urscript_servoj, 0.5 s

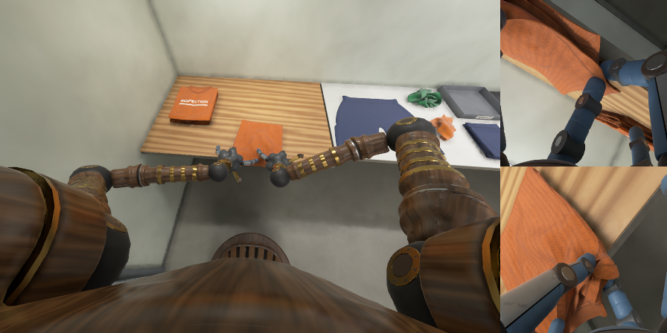R joints 31 76 -135 120 5 -86 -46, 623 -106 848, 77 -7 -64, -61 23 -76, 4, tips 0 9 174, 116 0 177, 0 32 176, -116 0 177. L joints 61 59 -128 123 -8 -66 76, 623 126 848, 76 -13 -64, -60 23 -77, 0, tips 0 38 178, 116 0 177, 0 21 166, -115 0 177. Torso joints 404. Base. Head 5 60. Camera 103 6 1631, 49 4 -87, 9 -100 0
servoj([0.5431, 1.3330, -2.3506, 2.1001, 0.0845, -1.5003, -0.8081]) # right
rq_move(250) # right
set_thumb([0.000, 0.009, 0.174]) # right
set_index([0.116, 0.000, 0.177]) # right
set_middle([0.000, 0.032, 0.176]) # right
set_ring([-0.116, 0.000, 0.177]) # right
servoj([1.0691, 1.0239, -2.2390, 2.1445, -0.1450, -1.1563, 1.3201]) # left
rq_move(255) # left
set_thumb([0.000, 0.038, 0.178]) # left
set_index([0.116, 0.000, 0.177]) # left
set_middle([0.000, 0.021, 0.166]) # left
set_ring([-0.115, 0.000, 0.177]) # left
set_torso([0.404])
set_base([0.000, 0.000, 0.0000])
set_head([0.0861, 1.0472])

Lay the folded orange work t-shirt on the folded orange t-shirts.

servoj([0.5507, 1.3605, -2.3247, 2.1311, 0.1117, -1.5096, -0.8235]) # right
rq_move(255) # right
set_thumb([0.000, 0.024, 0.163]) # right
set_middle([0.000, 0.007, 0.162]) # right
servoj([1.0653, 1.0408, -2.2081, 2.1776, -0.1095, -1.1795, 1.3005]) # left
set_thumb([0.000, 0.018, 0.168]) # left
set_middle([0.000, 0.034, 0.155]) # left
set_ring([-0.115, 0.000, 0.178]) # left
